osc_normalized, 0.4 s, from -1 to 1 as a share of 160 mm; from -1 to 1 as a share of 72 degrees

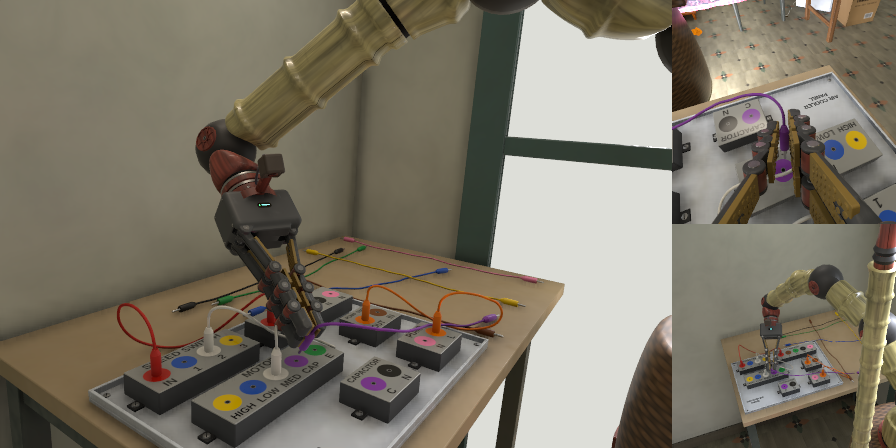R 462 379 90, -77 17 -61, 21 98 0, 10. Camera 107 736 316, 65 -73 -22, -74 -67 6

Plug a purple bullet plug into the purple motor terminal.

[0.011, -0.002, -0.014, 0.000, 0.000, 0.000, 1.00]
